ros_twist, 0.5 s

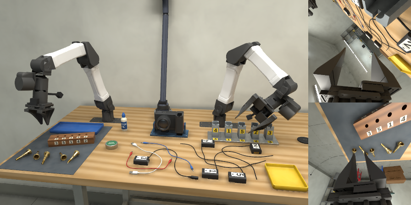R 395 -458 119, 21 -9 -97, -4 99 -10, 26. L 304 381 112, 66 -70 -27, 44 65 -62, 75. Camera 1336 210 541, -93 -18 -31, -18 98 -3

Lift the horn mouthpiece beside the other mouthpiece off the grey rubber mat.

right_twist: {linear: {x: 0.167, y: 0.072, z: -0.034}, angular: {x: 0.02, y: -0.14, z: 0.03}}
right_gripper: {position: 0.026}
left_twist: {linear: {x: 0.000, y: 0.000, z: 0.000}, angular: {x: 0.00, y: 0.00, z: 0.00}}
left_gripper: {position: 0.075}
